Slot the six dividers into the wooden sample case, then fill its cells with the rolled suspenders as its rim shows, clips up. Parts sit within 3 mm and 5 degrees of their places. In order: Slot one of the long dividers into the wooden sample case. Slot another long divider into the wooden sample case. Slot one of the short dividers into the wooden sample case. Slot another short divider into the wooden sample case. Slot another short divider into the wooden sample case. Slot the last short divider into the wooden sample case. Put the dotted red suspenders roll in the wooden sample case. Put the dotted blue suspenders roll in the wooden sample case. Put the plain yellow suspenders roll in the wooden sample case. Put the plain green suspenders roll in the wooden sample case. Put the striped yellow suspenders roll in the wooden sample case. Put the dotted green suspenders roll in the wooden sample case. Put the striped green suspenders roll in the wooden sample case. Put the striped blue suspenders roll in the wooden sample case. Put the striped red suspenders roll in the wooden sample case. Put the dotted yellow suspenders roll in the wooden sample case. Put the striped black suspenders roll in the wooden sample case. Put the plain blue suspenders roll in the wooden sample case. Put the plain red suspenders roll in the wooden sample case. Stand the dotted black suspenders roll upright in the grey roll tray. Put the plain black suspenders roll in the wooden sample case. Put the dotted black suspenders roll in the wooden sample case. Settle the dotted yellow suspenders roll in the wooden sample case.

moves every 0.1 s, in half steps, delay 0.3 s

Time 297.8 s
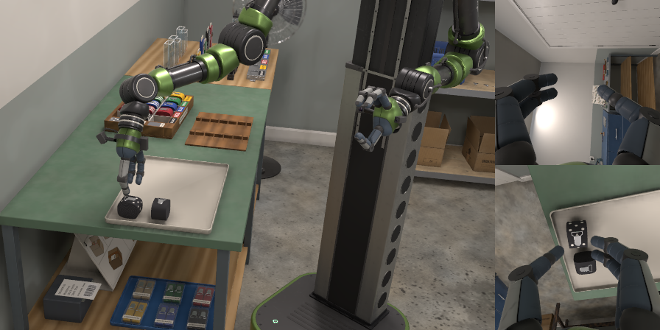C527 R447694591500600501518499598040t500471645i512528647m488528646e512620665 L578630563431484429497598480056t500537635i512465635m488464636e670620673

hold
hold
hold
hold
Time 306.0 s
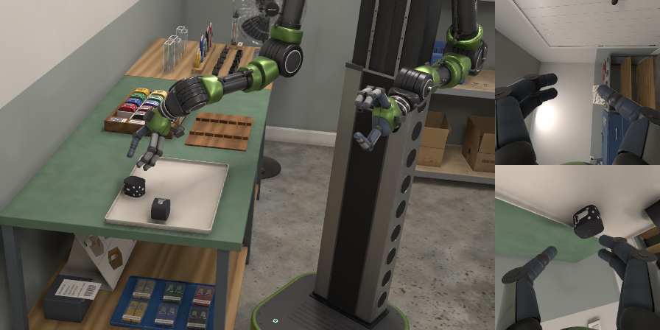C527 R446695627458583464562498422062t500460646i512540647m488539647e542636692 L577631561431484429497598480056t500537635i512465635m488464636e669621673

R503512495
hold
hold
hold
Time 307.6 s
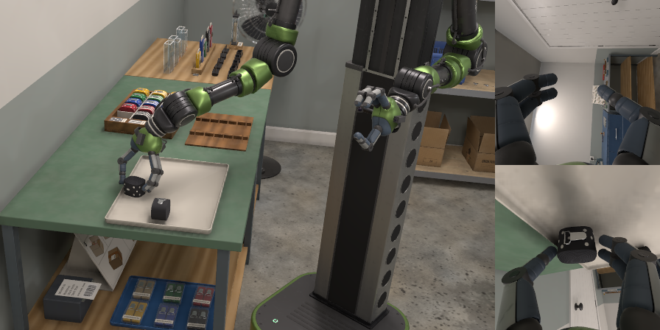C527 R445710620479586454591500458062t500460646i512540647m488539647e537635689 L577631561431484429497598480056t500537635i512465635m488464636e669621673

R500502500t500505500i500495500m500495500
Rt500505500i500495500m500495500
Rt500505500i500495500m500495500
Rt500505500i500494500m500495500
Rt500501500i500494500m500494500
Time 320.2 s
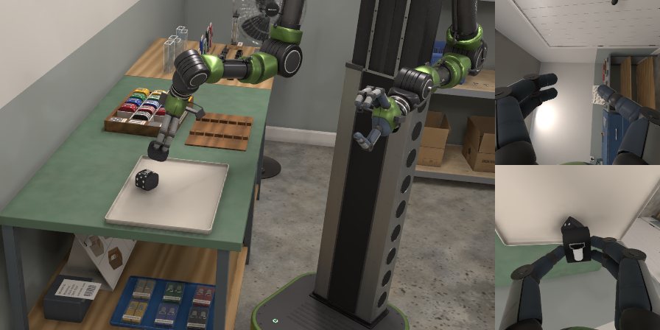C527 R460685635468591474509476403033t500475645i512525646m488526646e541636691 L577631561431484429497598480056t500537635i512465635m488464636e669621673

R492496596455598490500
R492498596457598487500
R490498596456598485500
R490498596458600483500
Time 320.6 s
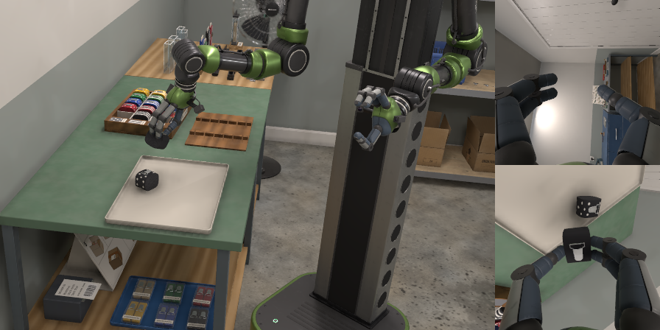C527 R458684651455585474455453424033t500475645i512525646m488526646e548637699 L577631562431484429497598480056t500537635i512465635m488464636e669621673

R488498597458600483500
R488500597461600480500
R488500597461600480500
R487502599463600479500
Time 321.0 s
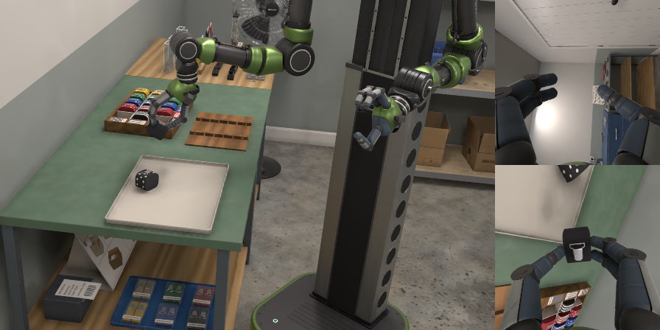C527 R456684668448583481420445475033t500475645i512525646m488526646e552638702 L577631562431484429497598480056t500537635i512465635m488464636e669621673

R487502601464600477500
R487504606468600476500
R486502610470600475500
R485504615472602475500
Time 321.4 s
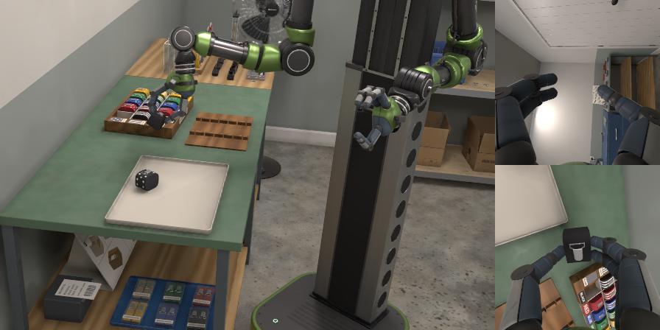C527 R454684684450586491418456537033t500475645i512525646m488526646e553638702 L577631562431484429497598480056t500537635i512465635m488464636e669621673

R485506621473602472500
R482510626476600467500
R481514628480592460500
R481520616485576454500
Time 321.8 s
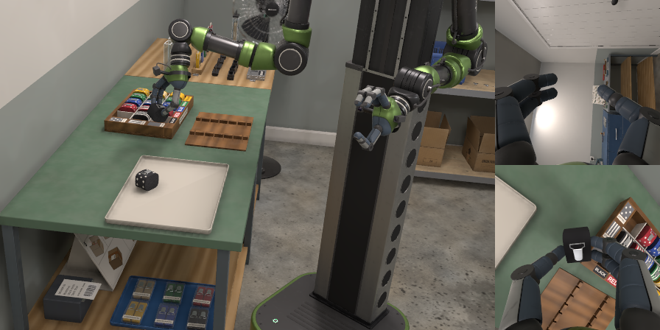C527 R452685703461592501450478584033t500475645i512525646m488526646e549638702 L577631562431484429497598480056t500537635i512465635m488464636e669621673

R486522596486558452500
R492518559492534465500
R496512528
hold
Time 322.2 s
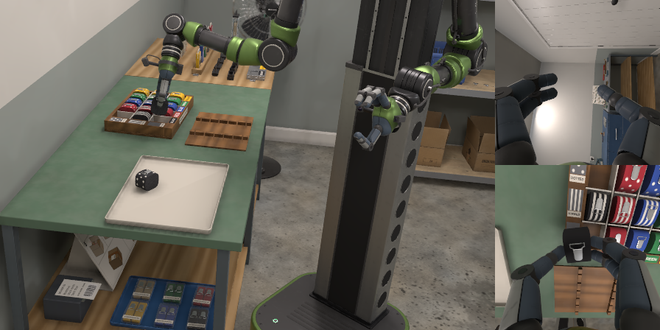C527 R449688724484599504499496600033t500475645i512525646m488526646e538636708 L577631562431484429497598480056t500537635i512465635m488464636e669621673

hold
R504498499
hold
hold
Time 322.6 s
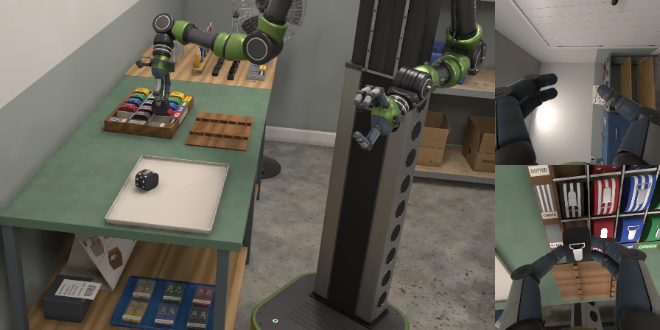C527 R448691732500600501514499599033t500475645i512525646m488526646e529634713 L577631562431484429497598480056t500537635i512465635m488464636e669621673

hold
R501520498500502500500
R501542498502502499500
R503556497
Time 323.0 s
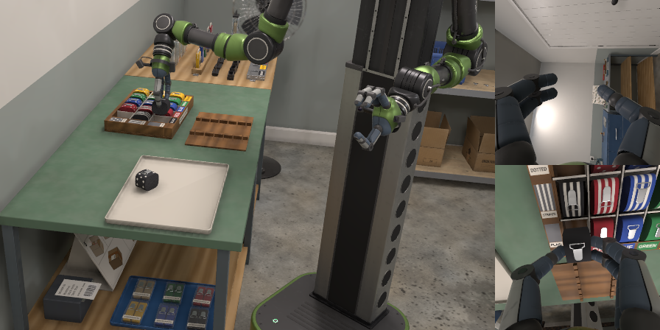C527 R448691732500600502514498599033t500475645i512525646m488526646e529634712 L577631562431484429497598480056t500537635i512465635m488464636e669621673

R501554498
R502542499
R502530499
R502516499
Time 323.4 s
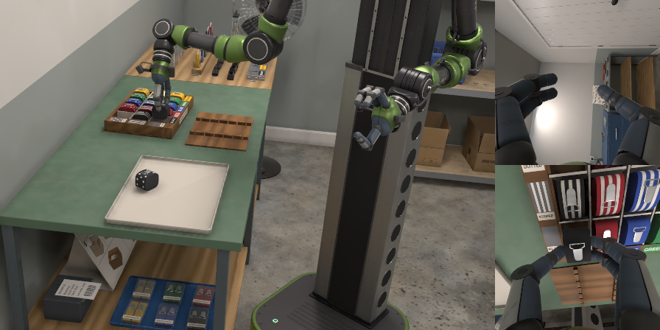C527 R448697732501600502515498599033t500475645i512525646m488526646e529634712 L577631562431484429497598480056t500537635i512465635m488464636e669621673

hold
R502500499
hold
hold
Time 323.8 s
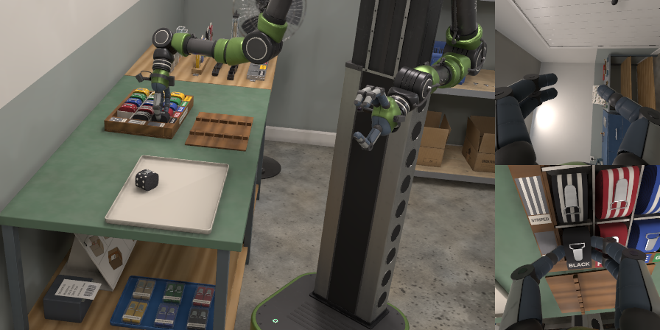C527 R448703732501600502515497599033t500475645i512525646m488526646e528634713 L577631562431484429497598480056t500537635i512465635m488464636e669621673

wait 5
R503496497
hold
hold
R502498499
hold
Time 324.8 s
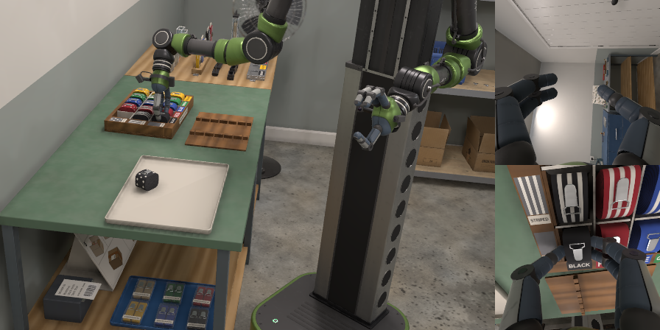C527 R448703731501600503515497599033t500475645i512525646m488526646e528634713 L577631562431484429497598480056t500537635i512465635m488464636e669621673

hold
hold
R500498500
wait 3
Rt500507498i500494498m500494499
Rt500502500i500498500m500498500
Rt500499500i500501500m500501500
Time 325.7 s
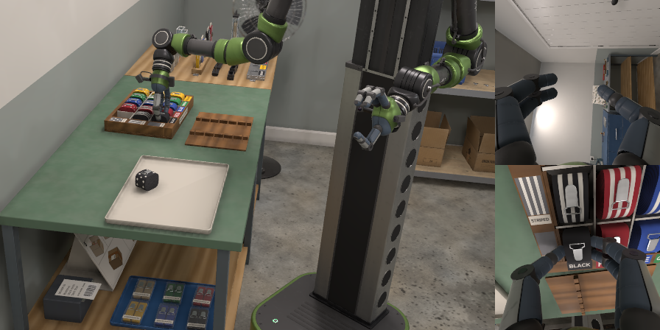C527 R448703731501600503515497599033t500475645i512525646m488526646e528634713 L577631562431484429497598480056t500537635i512465635m488464636e669621673

Rt500498500i500502500m500502500
hold
hold
Rm500500499
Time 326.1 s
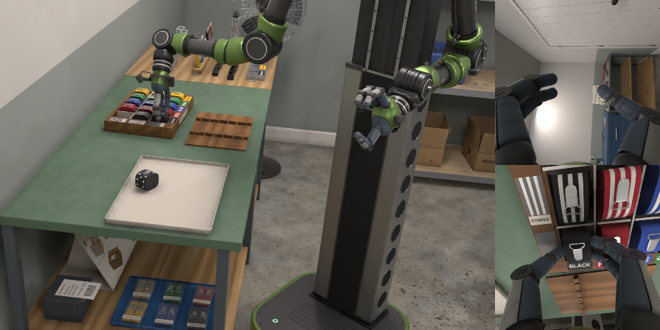C527 R448703731501600503515497599036t500473645i512527647m488527647e528634713 L577631562431484429497598480056t500537635i512465635m488464636e669621673

R502492499m500499500
R502486499t500499500
R502472499m500500501
R503462495t500499500
R504460472500494500500t500499500
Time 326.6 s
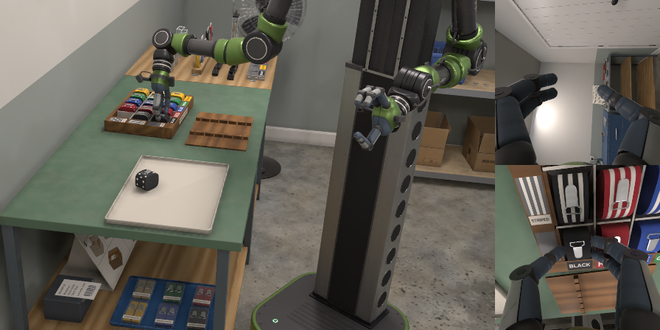C527 R448703731501600503515497599038t500473645i512528646m488527646e528634713 L577631562431484429497598480056t500537635i512465635m488464636e669621673

R506464440500488500500
R506474396500476500500
R508484360498464501500
R508494338498454501500
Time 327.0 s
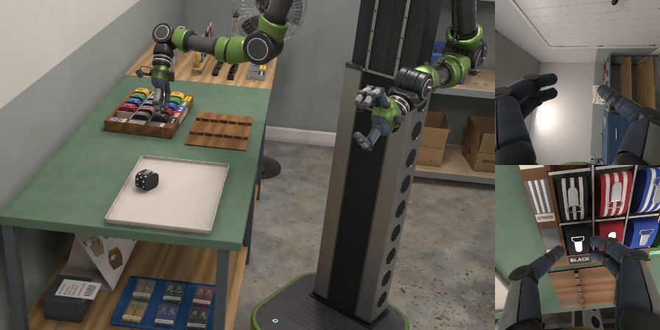C527 R448698730500600503514497599039t500472645i512528646m488528647e529634712 L577631562431484429497598480056t500537635i512465635m488464636e669621673

R509498329498446501500
R509502327498442501500
R509502327498438499500
R509502327498436499500
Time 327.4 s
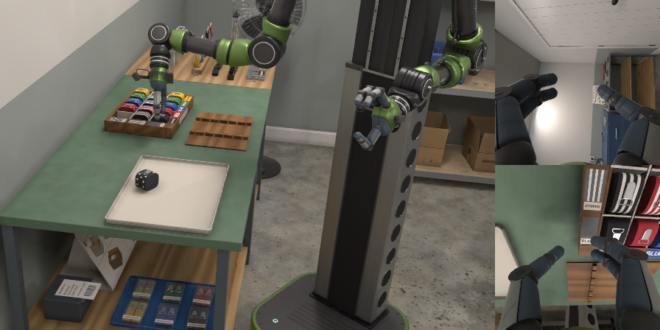C527 R449694710500600503496497600039t500471645i512528646m488528647e532635706 L577631562431484429497598480056t500537635i512465635m488464636e669621673

R508502325498434499500
R508502325498436501500
R508502325498438501500
R509504327498444499500
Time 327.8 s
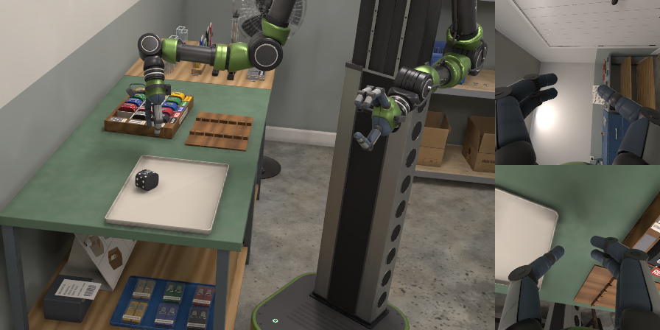C527 R450695681499600502461498592039t500471645i512528646m488528647e529635701 L577631562431484429497598480056t500537635i512465635m488464636e669621672

R508506331498450499500
R510510352498460499500
R509512379498472501500
R505512424498484501500
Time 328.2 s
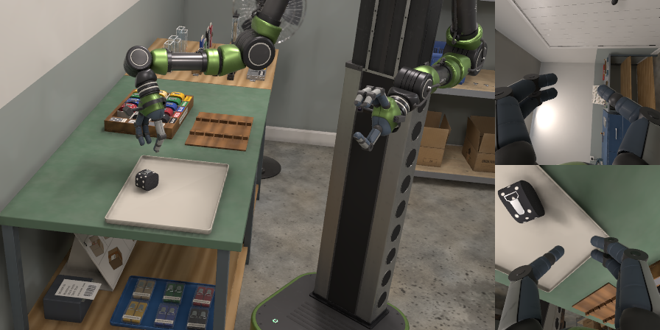C527 R451696651499600502431498572039t500471645i512528646m488528647e520631691 L577631562431484429497598480056t500537635i512465635m488464636e669621673

R504510463
hold
hold
hold
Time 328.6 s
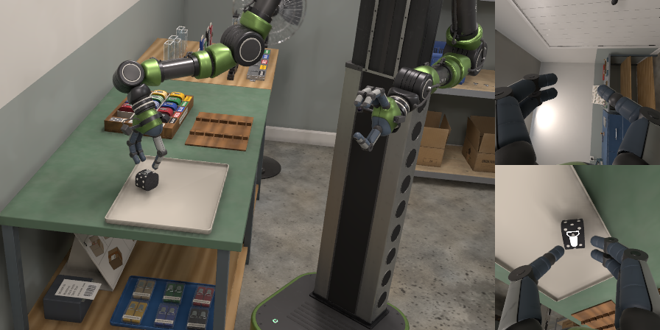C527 R452698629499600502418498558039t500471645i512528646m488528647e512626679 L577631561431484429497598480056t500537635i512465635m488464636e669620673

hold
hold
R501512504500502500500t500497500i500503500m500503500
R502524506
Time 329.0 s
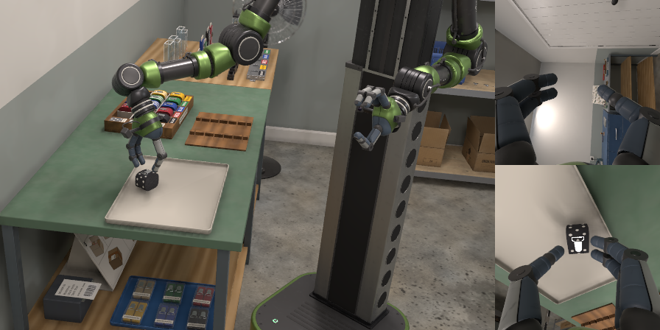C527 R452699627499600501418499557039t500471645i512528646m488528647e511625679 L577631562431484429497598480056t500537635i512465635m488464636e669620673

R504532505500504500500i500503500
R503528503
R502518501
hold
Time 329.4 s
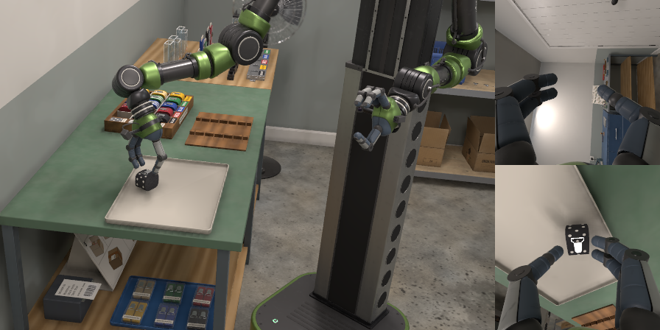C527 R452701628499600501418499558043t500469645i512529646m488529647e511625679 L577631561431484429497598480056t500537635i512465635m488464636e669620673

hold
R502500501
hold
hold
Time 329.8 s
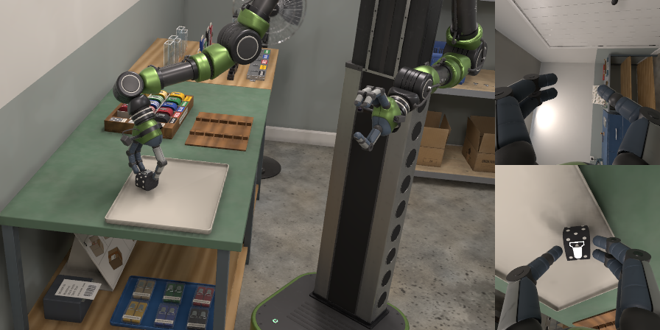C527 R452705628499600501419499559045t500468645i512531646m488530647e510624678 L577631562431484429497598480056t500537635i512465635m488464636e669620673

hold
R502500499t500504500i500496500m500495500
R502502499t500505500i500495500m500494500
hold
Rt500505500i500495500m500494500
Rt500501500i500495500m500499499
R502494501i500499500m500498499
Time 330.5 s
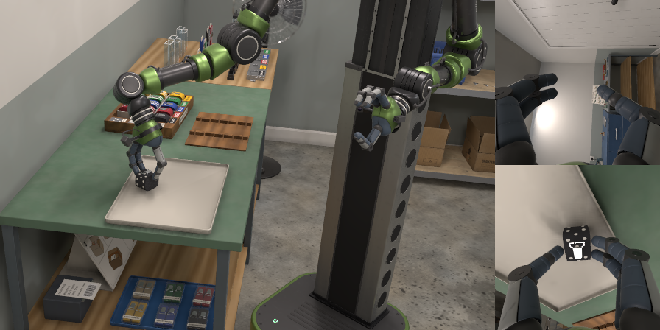C527 R452705628499600501419499559039t500471645i512528646m488527647e510624678 L577631562431484429497598480056t500537635i512465635m488464636e669620673

R502472501t500504499i500498499m500496499
R500444506t500509498i500496499m500493499
R492416529498506501500t500511497i500493498m500492498
R480404562498516501500m500492498
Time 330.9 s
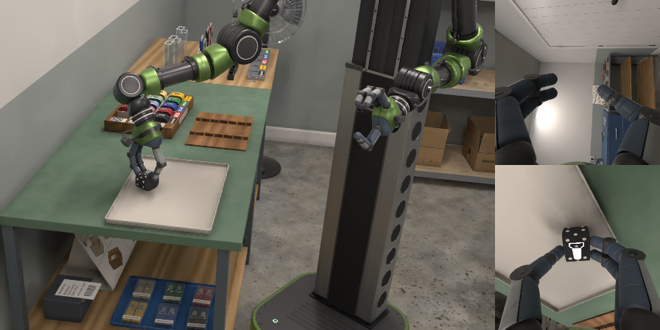C527 R452705628499600501419499559036t500472646i512525647m488525647e510624678 L577631562431484429497598480056t500537635i512465635m488464636e669620673

R467422609500528500500i500492498m500491497
R454450646500538500500
R447478669502546499500m500491498
R442490677502552499500
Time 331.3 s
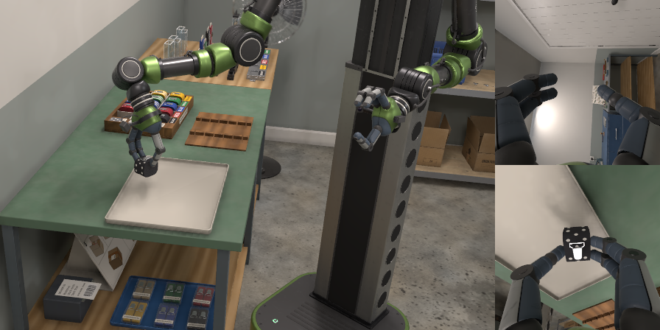C527 R450694632499600500421499561033t500474645i512525646m488525647e513627682 L577631561431484429497598480056t500537635i512465635m488464636e669620673

R441496679502558499500
R443498679500560500500
R444500681500562500500
R444498681502560501500
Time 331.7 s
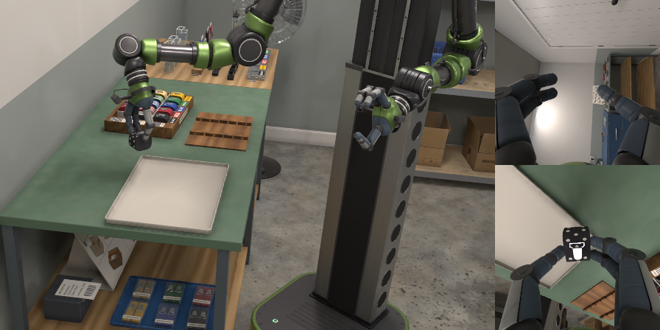C527 R442688658499600501438499579033t500474645i512525646m488525647e515629692 L577631562431484429497598480056t500537635i512465635m488464636e669620673

R444498681502560501500
R442498681502556501500
R443500679502552501500
R444502674502546501500
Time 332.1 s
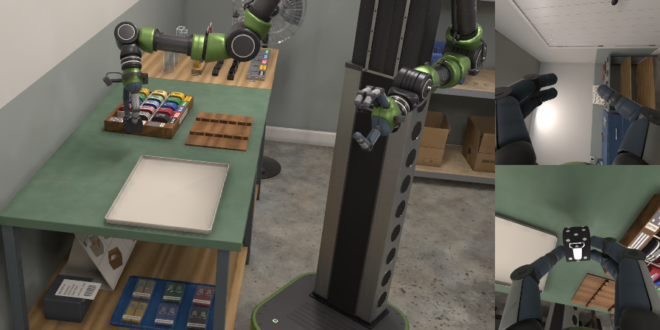C527 R432688688500600500470500595033t500474645i512525646m488525647e513629703 L577631562431484429497598480056t500537635i512465635m488464636e669621673

R451506656502538501500
R460508630501528502500
R476510582501516502500
R491508540
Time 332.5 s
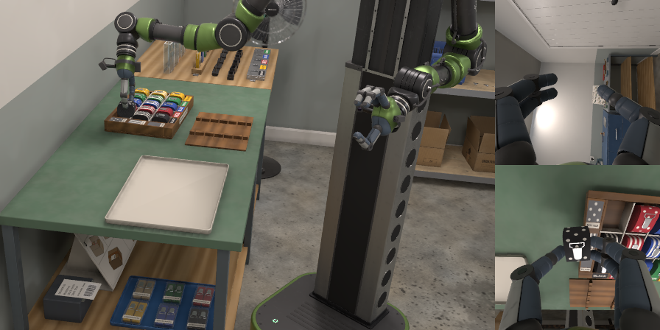C527 R422688719500600501501499600033t500474645i512525646m488525647e505624714 L577631562431484429497598480056t500537635i512465635m488464636e669621673

R499506511
R502500499502500499500
hold
hold
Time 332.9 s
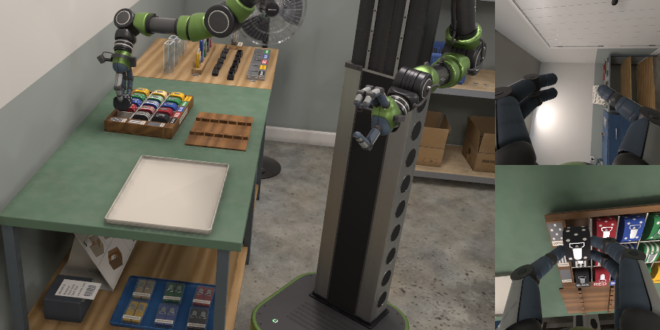C527 R416690736500600501514499599033t500474645i512525646m488525647e498618723 L577631562431484429497598480056t500537635i512465635m488464636e669621673

hold
R502520501502498499500
R502542501502496501500
R504556499
